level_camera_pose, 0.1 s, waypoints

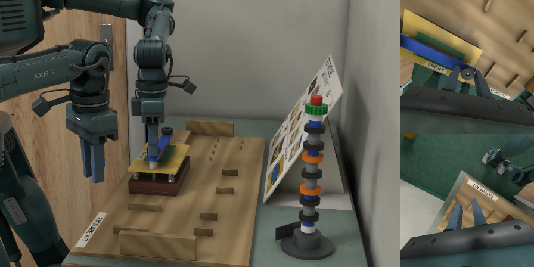R -189 401 993, 0 100 1, -59 -1 80, 23. L -101 440 1240, 0 100 -1, 9 -1 -100, 35. Base. Camera 557, 0 31 95, 100 -1 0
R453600498500600501441499580023 L475610560500600499509499400035 B500500500

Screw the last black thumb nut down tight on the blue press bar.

R453600498501600501441500580023 L475610560500600499554500416035
